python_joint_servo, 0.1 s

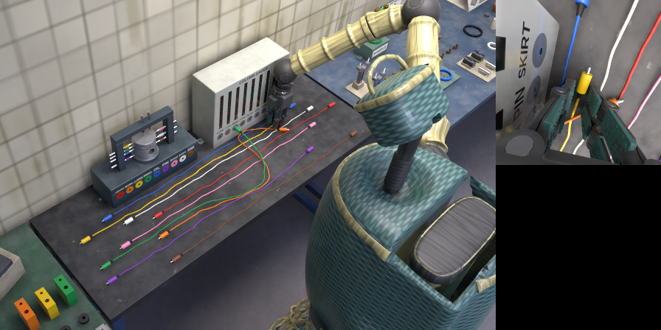R joints 126 48 26 109 -73 -48 133, 691 -356 845, 1 6 -100, -100 4 -1, 21. Torso joints 642. Base. Camera -266 881 2312, 44 -51 -74, -70 -71 7
arm.servo_j([2.192, 0.831, 0.462, 1.895, -1.266, -0.836, 2.323])
arm.gripper.move(0.021)
torso.move(0.642)
base.move(0.000, 0.000, 0.000)

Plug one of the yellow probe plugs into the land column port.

arm.servo_j([2.174, 0.830, 0.467, 1.891, -1.279, -0.833, 2.329])
